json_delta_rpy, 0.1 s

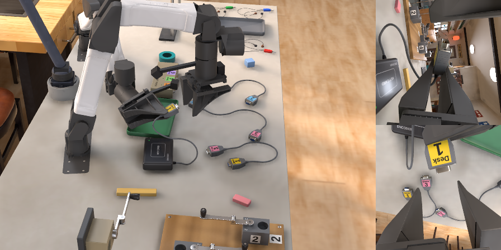R 369 -306 937, 2 -3 -100, -30 95 -3, 58. L 303 -317 924, 39 -92 5, -31 -8 95, 14. Camera 226 -1547 1778, 9 81 -59, 100 -9 2

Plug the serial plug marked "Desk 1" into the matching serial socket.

{"right": {"position": {"x": 13.8, "y": -11.8, "z": -10.7}, "rotation": {"roll": 0.7, "pitch": -1.8, "yaw": -1.3}}, "left": {"position": {"x": 0.0, "y": 1.4, "z": -1.8}, "rotation": {"roll": 0.7, "pitch": 0.2, "yaw": 0.0}, "grip": 0.12}}
